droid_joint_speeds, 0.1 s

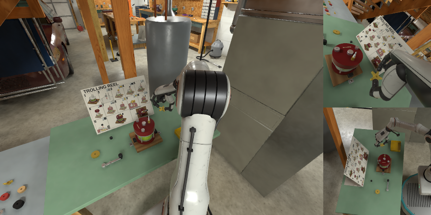R joints 42 18 98 25 69 -112, 570 -272 158, 3 2 -100, 88 48 3, 20, tips 25 38 155, 24 95 157, 9 64 89, -14 61 80, -31 59 72. Torso joints 444. Base. Camera 12 107 722, 64 -43 -63, -56 -83 0

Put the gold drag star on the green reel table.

[0.18, 0.65, -0.59, -0.11, 0.32, -0.54, 0.96, 0.000, 0.000, 0.000, 0.000, 0.000, 0.000, 0.000, 0.000, 0.000, 0.000, 0.000, 0.000, 0.000, 0.000, 0.000, 0.000, 0.000, 0.000, 0.00]
